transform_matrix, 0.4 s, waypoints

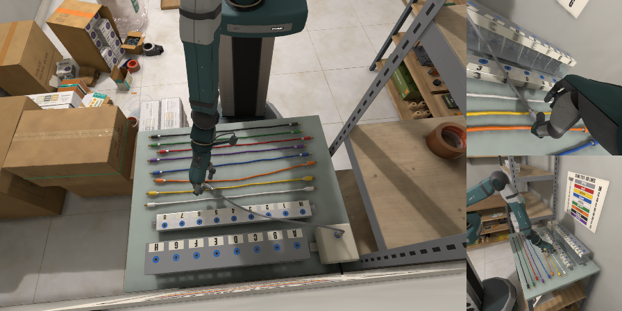R 605 -122 40, 11 13 -99, 89 -45 4, 15, tips 17 25 107, 17 68 108, 6 43 74. Base. Camera 884 -10 827, -44 -3 -90, -1 100 -3
matrix: 0.438 0.892 0.113 0.605 0.883 -0.451 0.130 -0.122 0.167 0.043 -0.985 0.040; gripper: 0.015; thumb: 0.017 0.025 0.107; index: 0.017 0.068 0.108; middle: 0.006 0.043 0.074
base: 0.000 0.000 0.000

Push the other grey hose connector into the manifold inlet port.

matrix: 0.280 0.959 0.051 0.613 0.959 -0.281 0.030 -0.110 0.043 0.041 -0.998 0.046; gripper: 0.010; thumb: 0.017 0.028 0.106; index: 0.018 0.064 0.107; middle: 0.006 0.043 0.075
